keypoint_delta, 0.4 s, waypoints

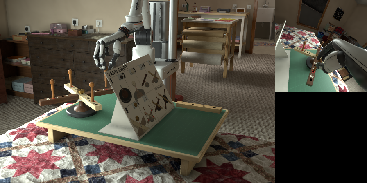R -154 363 1545, -12 95 -30, -86 -25 -44, 12, tips 22 49 176, 34 81 178, 9 84 177, -15 61 79, -31 59 72. Base. Camera 1348, 0 30 95, 100 0 0

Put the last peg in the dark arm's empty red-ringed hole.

R502509498491498498512504509t502519494i498491497m500491496r500500500l501500500
